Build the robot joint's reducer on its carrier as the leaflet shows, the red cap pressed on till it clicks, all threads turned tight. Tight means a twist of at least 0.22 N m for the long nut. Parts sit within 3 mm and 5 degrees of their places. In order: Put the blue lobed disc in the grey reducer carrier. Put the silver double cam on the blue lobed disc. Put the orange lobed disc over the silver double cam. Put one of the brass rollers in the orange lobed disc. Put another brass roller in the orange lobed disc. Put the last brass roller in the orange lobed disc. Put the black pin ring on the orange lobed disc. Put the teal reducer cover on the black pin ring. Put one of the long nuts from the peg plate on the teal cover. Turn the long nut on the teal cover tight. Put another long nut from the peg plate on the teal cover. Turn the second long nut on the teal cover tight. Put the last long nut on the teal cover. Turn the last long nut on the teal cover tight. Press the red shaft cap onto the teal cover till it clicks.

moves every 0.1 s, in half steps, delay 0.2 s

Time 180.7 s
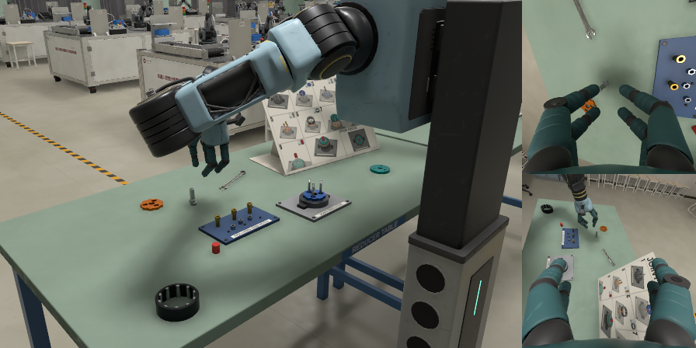C522 R542545584425557468449479583111t519434631i519566631m481566631r481434631e646548574 L464601518481595523558530424026t519521631i519480631m481479631r481521631e461549429

L455504519465572513500
L460508519465570508500
L463514517466562506500
L473518513472548501500
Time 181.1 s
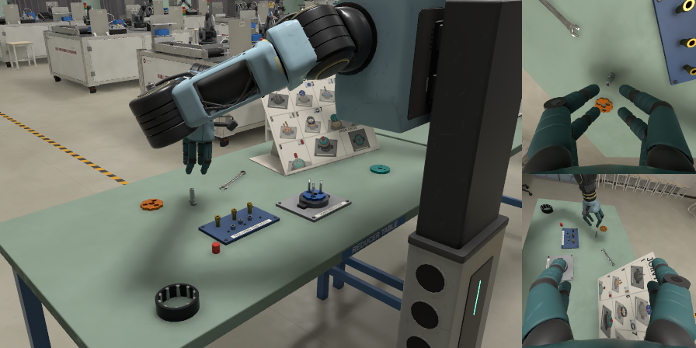C522 R542545584425558468449479583111t519434631i519566631m481566631r481434631e646548574 L456602521482597513522517404026t519521631i519479631m481479631r481521631e459548437

L481520508479534501500
hold
L497506499
hold
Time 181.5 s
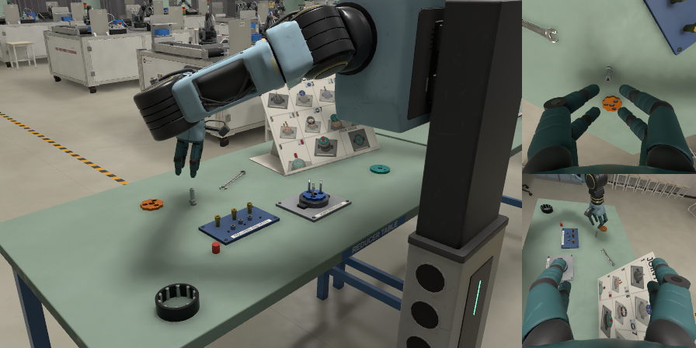C522 R542545584425558468449479583111t519434631i519566631m481566631r481434631e646548574 L451605523483599503497502400026t519521631i519479631m481479631r481521631e459548445

hold
hold
L498508497503490493500
L494516494507478486500
L492524491509462477500
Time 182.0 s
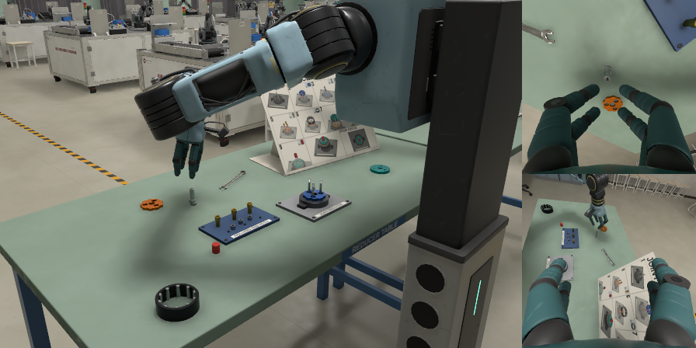C522 R542545584425557468449479583111t519434631i519566631m481566631r481434631e646548574 L451606524482598501493500400026t519521631i519479631m481479631r481521631e459548446

L491528489511452469500
L491530489509444466500
L489530490508442464500
L490536492504448466500
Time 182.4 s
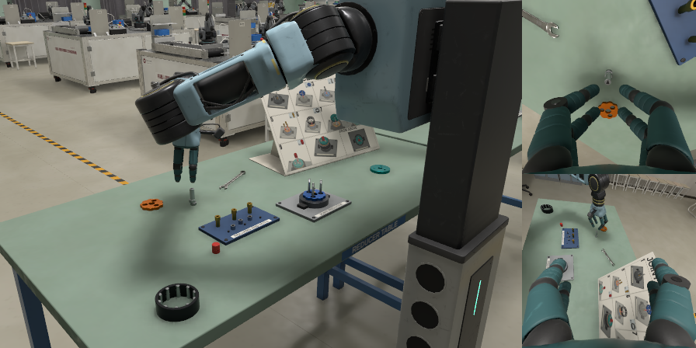C522 R542545584425557468449479583111t519434631i519566631m481566631r481434631e646548574 L450609523493600503511504401026t519521631i519479631m481479631r481521631e459550445

L493542493502456470500
L497542495501470480500
L500536496e505508504
L501522497
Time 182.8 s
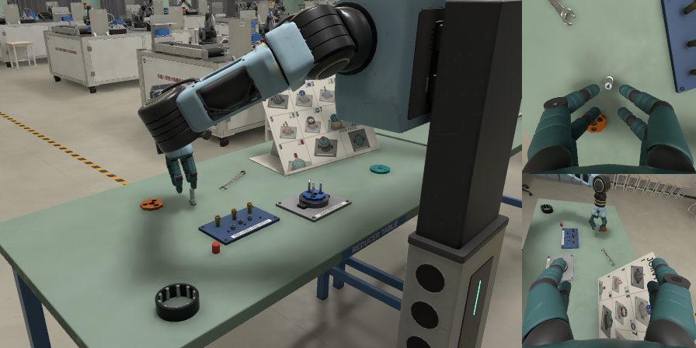C522 R542545584425558468449479583111t519434631i519566631m481566631r481434631e646548574 L449615522512599507542501409026t519521631i519479631m481479631r481521631e461553444

L501512497
hold
L502500499
hold
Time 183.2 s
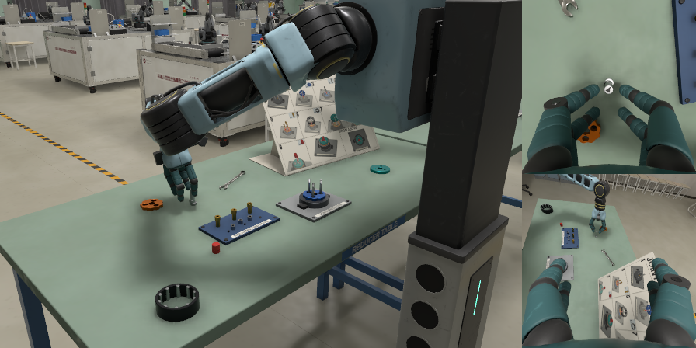C522 R542545584425558468449479583111t519434631i519566631m481566631r481434631e646548574 L449620522516598508548500412026t519521631i519479631m481479631r481521631e461554444

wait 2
Lt500495500i500505500m500505500r500495500
L502498499
Lt500495500i500505500m500505500
Lt500495500i500505500m500505500r500495500
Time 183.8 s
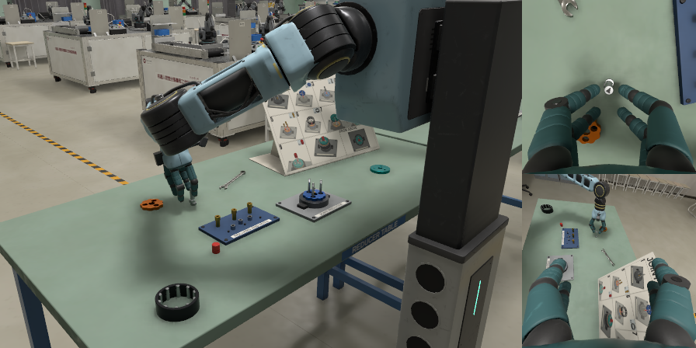C522 R542545584425557468449479583111t519434631i519566631m481566631r481434631e646548574 L449620522515598508548500412021t519519631i519481631m481481631r481519631e462554444

Lt500495500i500505500m500505500
Lt500495500i500505500m500505500r500495500
Lt500495500i500505500m500505500r500495500
Lt500501500i500500499m500505500r500495500
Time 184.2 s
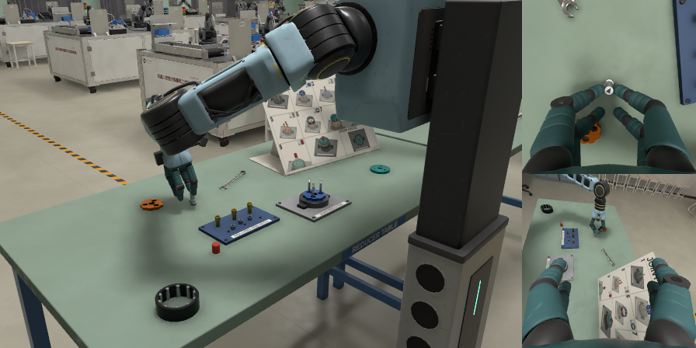C522 R542545584425558468449479583111t519434631i519566631m481566631r481434631e646548574 L449620522515598508548500412010t519513631i519487631m481487631r481514631e462554444

Li500500499m500505500r500495500
Lm500505500r500495500
Lr500495500
Lt500495498i500507497m500505497r500495497
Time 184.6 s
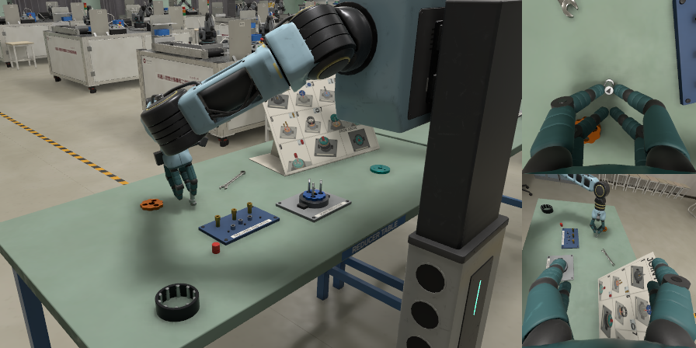C522 R542545584425557468449479583111t519434631i519566631m481566631r481434631e646548574 L449620522515598508548500412011t519513631i519487631m481493631r481508631e462554444

Lt500490497i500513495m500511494r500489494
Lt500488495i500517492m500515491r500485491
Li500517493r500486493
Lt500490496
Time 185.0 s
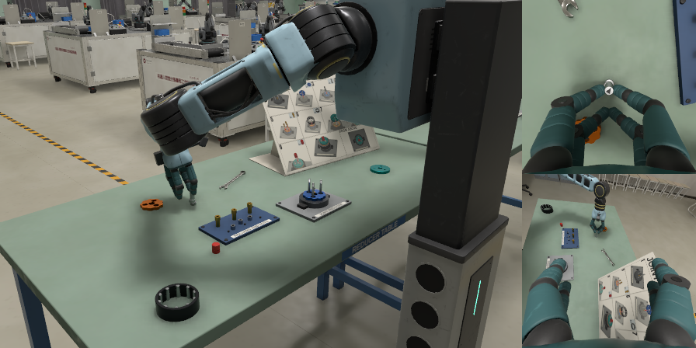C522 R542545584425558468449479583111t519434631i519566631m481566631r481434631e646548574 L449620522515598508548500412007t519511631i519488631m481495630r481506630e462554444

Lm500514493
hold
hold
L503472498501496502500
L506442498502492503500
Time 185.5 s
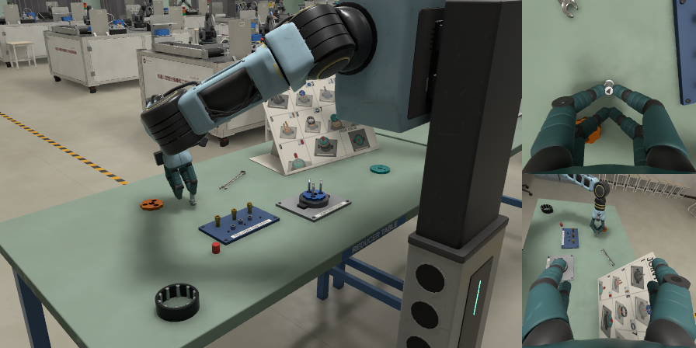C522 R542545584425558468449479583111t519434631i519566631m481566631r481434631e646548574 L449620522515598508548500412007t519511631i519488631m481495630r481506630e462554444

L519406497506484513500
L539386494511478521500
L576390492519468533500
L611408488525462539500
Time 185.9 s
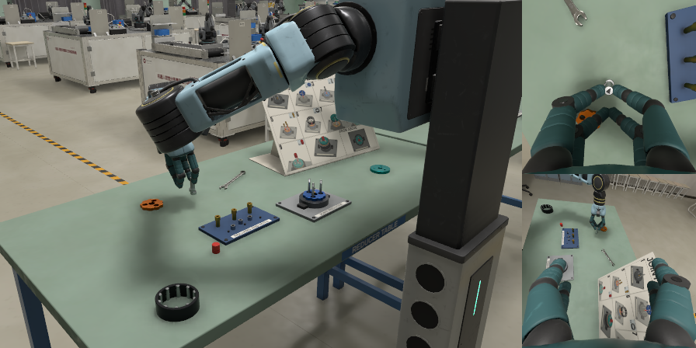C522 R542545584425557468449479583111t519434631i519566631m481566631r481434631e646548574 L450610522510599511553504415007t519511631i519488631m481495630r481506630e460552442

L642442487527456530500
L657470489525456513500
L664490489520456494500
L663498490513456480500e521548536
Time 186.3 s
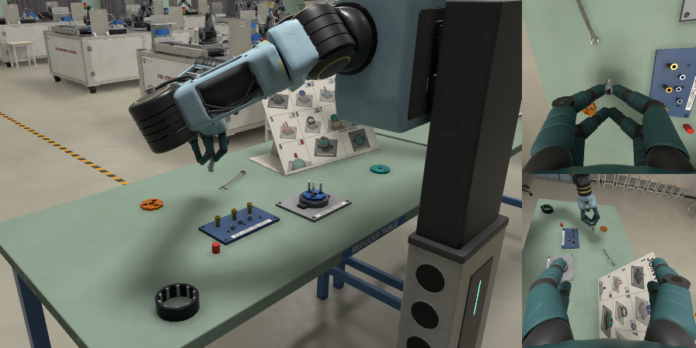C522 R542545584425557468449479583111t519434631i519566631m481566631r481434631e646548574 L468596521487596523567526430006t519511631i519488631m481495630r481506630e460549433

L663500490503458467500
L663498490494458461500
L663500490485462462500
L660502489482464469500e555560593
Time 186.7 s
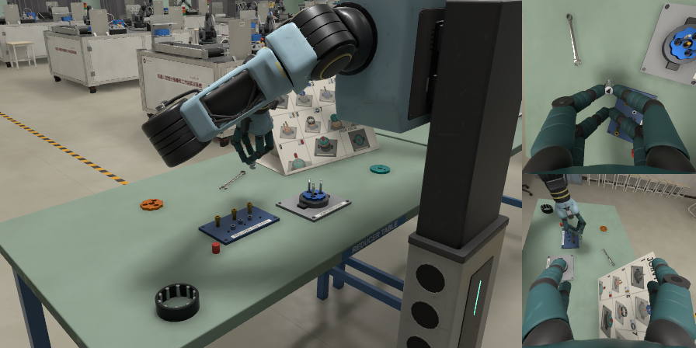C522 R542545584425558468449479583111t519434631i519566631m481566631r481434631e646548575 L495596520491596527584522451006t519511631i519488631m481495630r481506630e463557438

L647510491484470479500e547540591
L626518492490476488500e536520581
L588528493494484494500e520504556
L552532492498490497500e509500528
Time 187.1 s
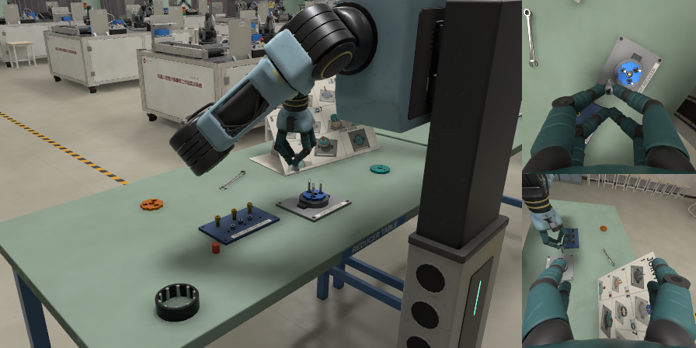C522 R542545584425558468449479583111t519434631i519566631m481566631r481434631e646547575 L521597518502598518595503468006t519511631i519488631m481495630r481506630e471566452

L523524495
hold
L501504497
hold
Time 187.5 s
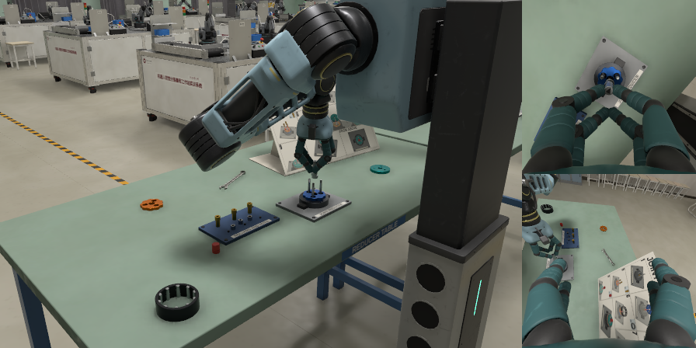C522 R542545584425557468449479583111t519434631i519566631m481566631r481434631e646547574 L530601518503599516597501474006t519511631i519488631m481495630r481506630e474567460

hold
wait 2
L501508497
L500518496503502501500
L500530496
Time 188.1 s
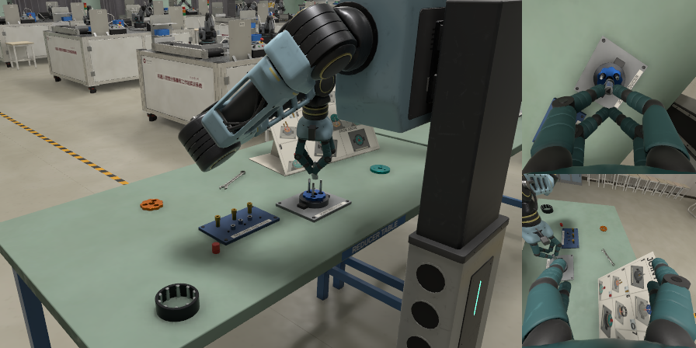C522 R542545584425557468449479583111t519434631i519566631m481566631r481434631e646548574 L530602518503599516597501474006t519511631i519488631m481495630r481506630e474567459

L500534496
L499530498
L501524497
hold
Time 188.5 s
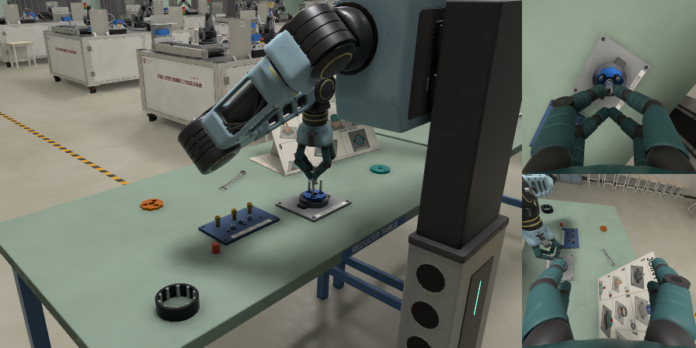C522 R542545584425557468449479583111t519434631i519566631m481566631r481434631e646548574 L530606518503598517596501473006t519511631i519488631m481495630r481506630e474568457

L501506497
hold
hold
hold
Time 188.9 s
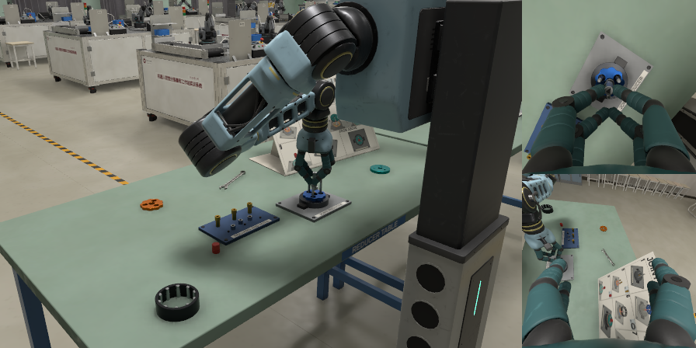C522 R542545584425557468449479583111t519434631i519566631m481566631r481434631e646548574 L530609518503598517596501473006t519511631i519488631m481495630r481506630e474569456

L499500498500502500500
L499500498500504500500
L499502498499504503500
L501504497
L501506497500502500500
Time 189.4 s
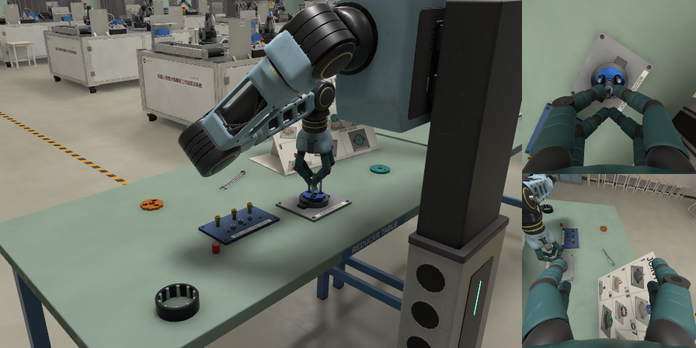C522 R542545584425557468449479583111t519434631i519566631m481566631r481434631e646548574 L530609518503599517596501472006t519511631i519488631m481495630r481506630e474569456

L501510497
L501512497
L501514497
L499514498
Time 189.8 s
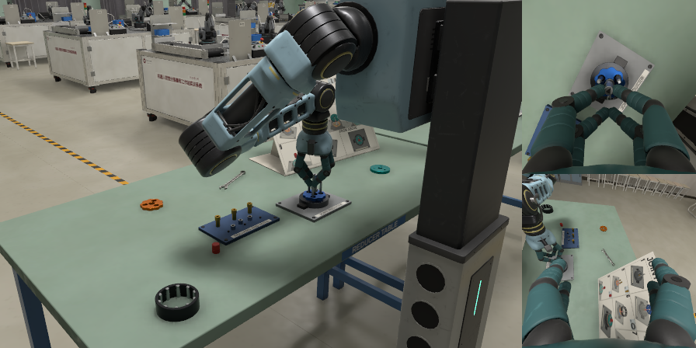C522 R542545584425557468449479583111t519434631i519566631m481566631r481434631e646548574 L530611518503599516596502471006t519511631i519488631m481495630r481506630e474569456

L499514498
L501512497
L501510497
L500508500
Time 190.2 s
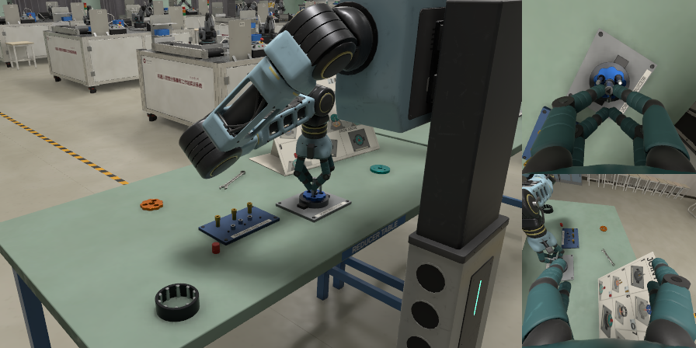C522 R542545584425557468449479583111t519434631i519566631m481566631r481434631e646548574 L530613518503599517596502471006t519511631i519489631m481495630r481506630e475569456

L499506498
hold
hold
hold
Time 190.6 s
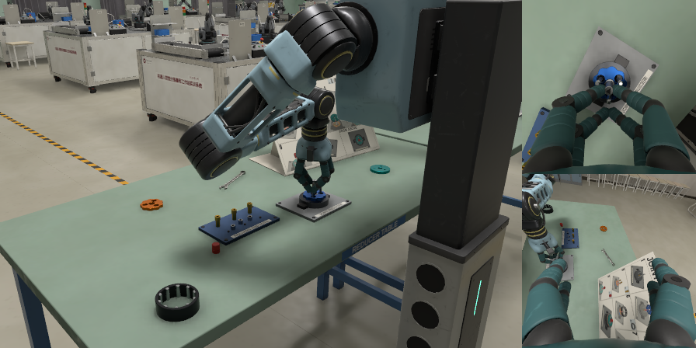C522 R542545584425557468449479583111t519434631i519566631m481566631r481434631e646548574 L530614518503599517596502471006t519511631i519489631m481495630r481506630e475570455

Lt500493497i500513494m500511495r500490495
Lt500498499i500504498m500504498r500496498
L502502499t500501500i500499500m500499500r500501500
Lt500503500i500497500m500497500r500503500
Lt500504500i500495500m500496500r500504500
hold
Lt500503500
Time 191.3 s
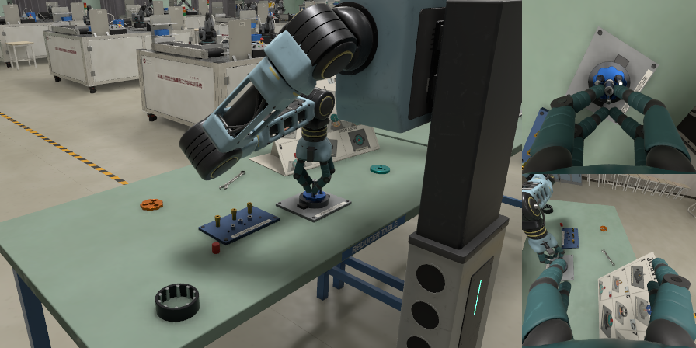C522 R542545584425557468449479583111t519434631i519566631m481566631r481434631e646548574 L530615518503599517596502471010t519513631i519487631m481492630r481508630e475570455

Li500496501
Lt500502500i500495501
hold
Li500495502
Lt500499500i500494502
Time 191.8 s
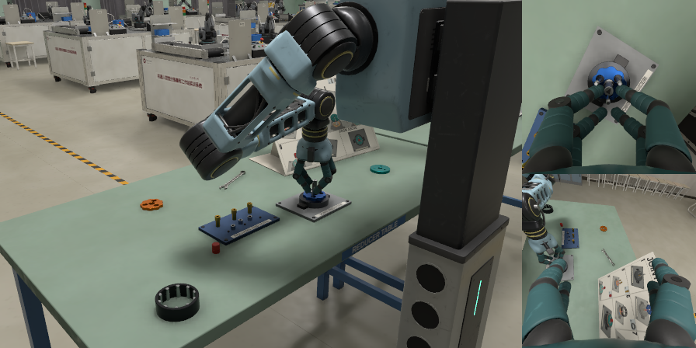C522 R542545584425557468449479583111t519434631i519566631m481566631r481434631e646547574 L530615518503599517596502471015t519517630i519486630m481490631r481511630e475570455

hold
hold
L497472499t500513500i500482500m500483500r500516500
L487448499500498500500t500527500i500469499m500473501r500527501
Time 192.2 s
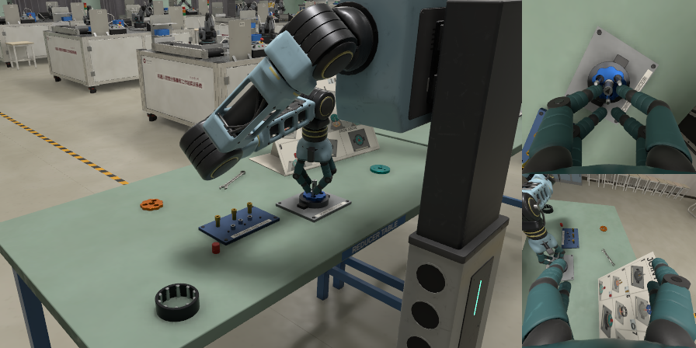C522 R542545584425557468449479583111t519434631i519566631m481566631r481434631e646547574 L531615518503599517596502471017t519517631i519484631m481490631r481511630e475570455

L451436501500492500500i500475498m500476500e470470493
L407444500501486502500t500510500i500491499r500515500
L368462502505480504500t500499500i500502500
L346478502512474507500i500505500m500497500
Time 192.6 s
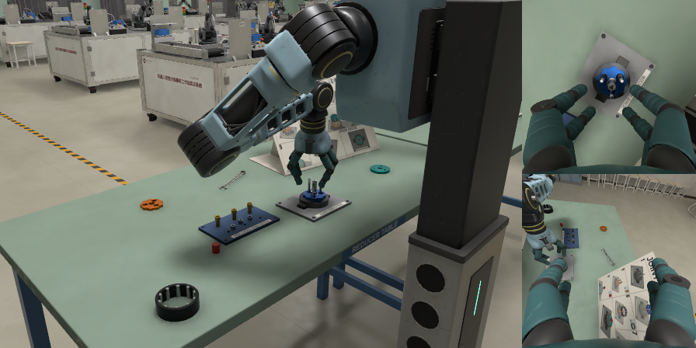C522 R542545584425557468449479583111t519434631i519566631m481566631r481434631e646548574 L528608518503599517596501472064t519539631i519459631m481469632r481532632e473568455

L337490503518470512500i500504500
L336496504519466519500
L336500504516464518500
L336500504511462514500e481458445
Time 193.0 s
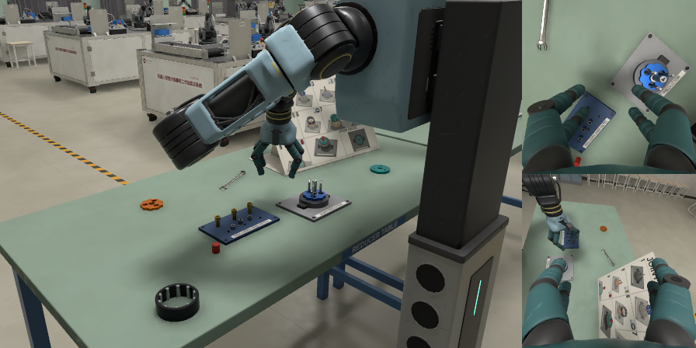C522 R542545584425557468449479583111t519434631i519566631m481566631r481434631e646548574 L504604519498598522599505486062t519538631i519461631m481463631r481538631e465560443

L334500505507462510500e483462463
L332498506500462504500e486468483
L333498508490464495500e487476509
L331498507479464483500
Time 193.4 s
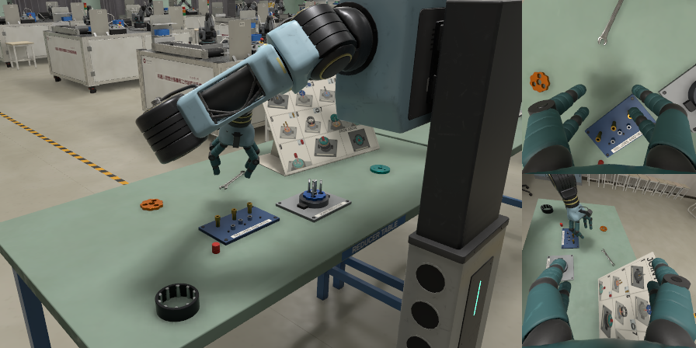C522 R542545584425557468449479583111t519434631i519566631m481566631r481434631e646548574 L477604520485595527599513507061t519538631i519462631m481462631r481538631e462553432

L332502509472466475500
L337508510469470470500
L360528508474474474500
L389546505481480481500
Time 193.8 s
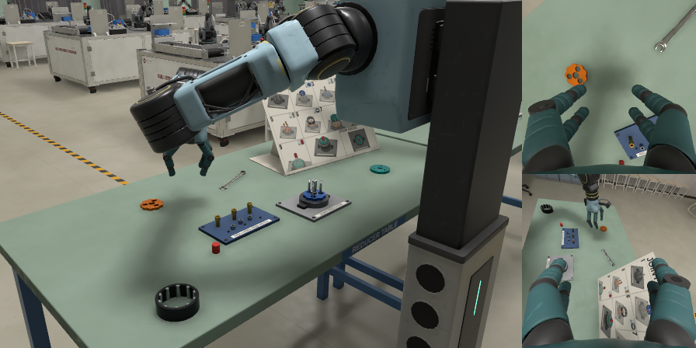C522 R542545584425557468449479583111t519434631i519566631m481566631r481434631e646548574 L452604521486598517597510524061t519538631i519462631m481462631r481538631e459549437

L432556501489486490500
L466552498494492499500
L489536498
L499520498499498503500
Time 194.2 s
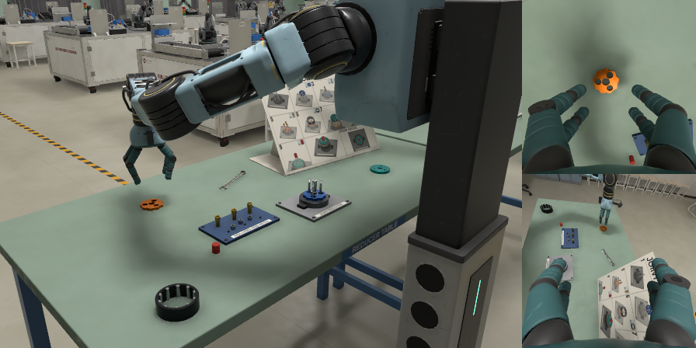C522 R542545584425558468449479583111t519434631i519566631m481566631r481434631e646548574 L428610522501600501592499538061t519538631i519462631m481462631r481538631e460549452

hold
hold
hold
hold
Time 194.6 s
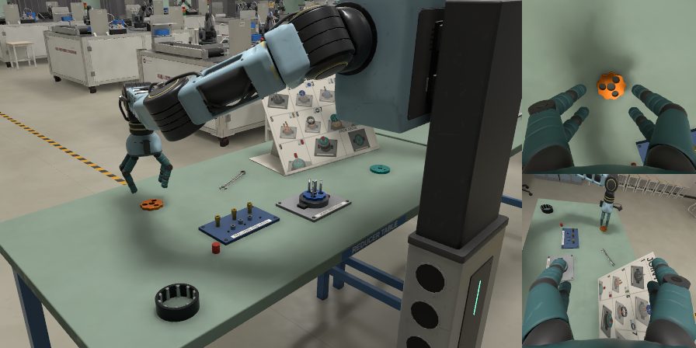C522 R542545584425558468449479583111t519434631i519566631m481566631r481434631e646548574 L426615522500600500592500540061t519538631i519462631m481462631r481538631e461550454

L502498499
hold
hold
L502498499
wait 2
L506514498
L507530500500502500500
L509548499
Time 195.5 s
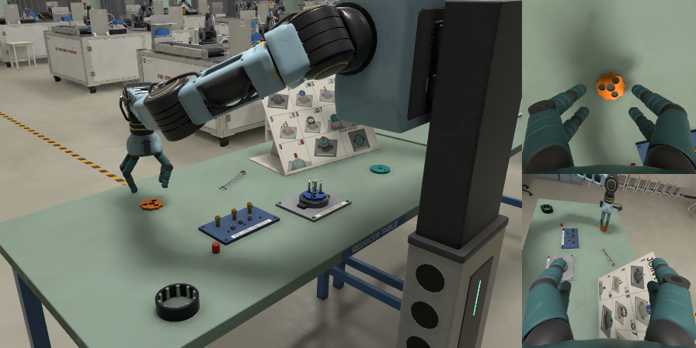C522 R542545584425558468449479583111t519434631i519566631m481566631r481434631e646548574 L426615522500600500592500540061t519538631i519462631m481462631r481538631e461550454

L506558498
L505552497500502500500
L503542498
hold
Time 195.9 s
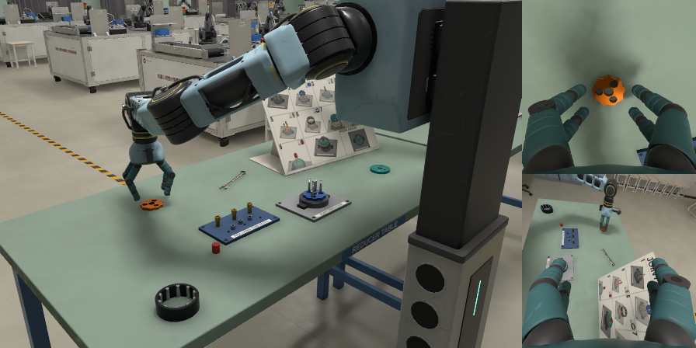C522 R542545584425558468449479583111t519434631i519566631m481566631r481434631e646548574 L427620523500600500592500539061t519538631i519462631m481462631r481538631e462553456

L501510497
hold
hold
hold
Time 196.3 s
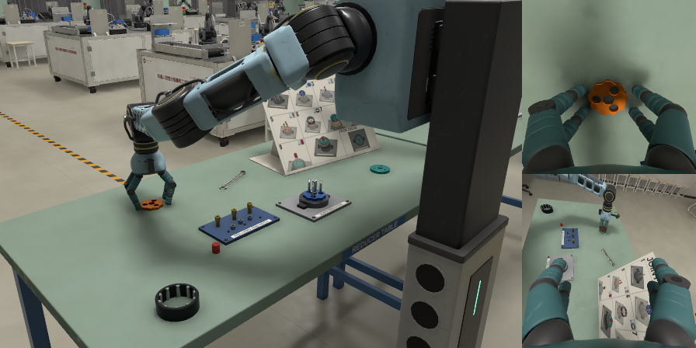C522 R542545584425558468449479583111t519434631i519566631m481566631r481434631e646548574 L427627522500600500592500539061t519538631i519462631m481462631r481538631e463554457

L499500498t500495500i500505500m500505500r500495500
L497500499501500502500
Lt500495500i500505500m500505500r500495500
Lt500495500i500505500m500505500r500495500
Lt500495500i500505500m500505500r500495500
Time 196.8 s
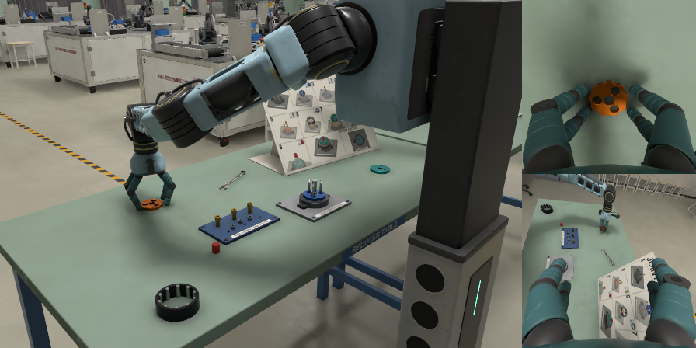C522 R542545584425557468449479583111t519434631i519566631m481566631r481434631e646548574 L427627522500600500592500539053t519534631i519465631m481466631r481534631e464555457

Lt500495500i500505500m500505500r500495500
Lt500495500i500505500m500501500r500500499
Lt500495500i500505500
Lt500500499i500505500
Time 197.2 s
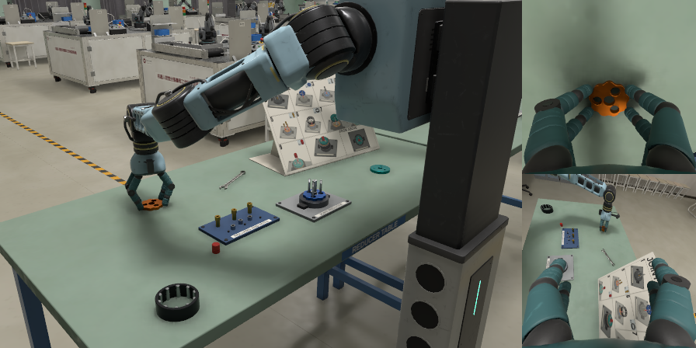C522 R542545584425557468449479583111t519434631i519566631m481566631r481434631e646548574 L427627523500600500592500539042t519528631i519471631m481469631r481531631e464555457

Lt500497499i500503499m500505499r500496499
Lt500494499i500508498m500510498r500490499
Lr500491499
L501502497
Lt500494499i500507499m500507499r500494499
